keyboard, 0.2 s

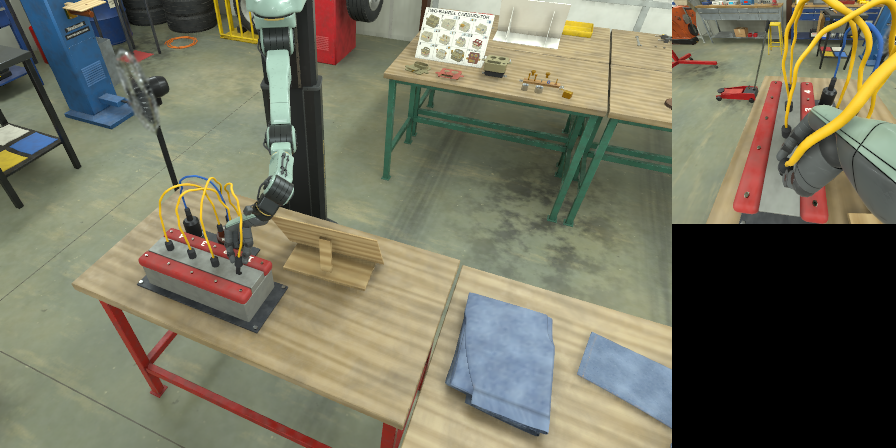R -318 1000 944, -15 83 -53, -79 22 57, 2, tips 1 39 146, 23 67 149, 8 54 76, -14 52 67. Base. Camera 1186, -1 67 74, 100 2 0

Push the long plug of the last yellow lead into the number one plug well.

> d3 r2 x2
